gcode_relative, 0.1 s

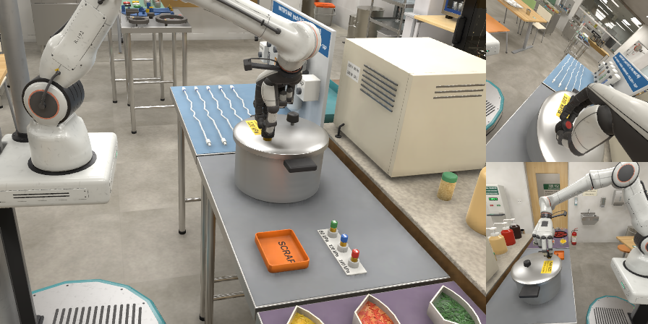R 605 3 221, 2 -1 -100, -7 100 -1, 25, tips 23 44 176, 34 88 178, 9 93 178, -15 61 79, -31 60 72. Base. Camera 333 -1185 735, 15 87 -46, 99 -15 5

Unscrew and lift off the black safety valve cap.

G91 G1 X0.2 Y-0.6 Z-1.0 A0.1 B-0.1 C3.5 S10.0
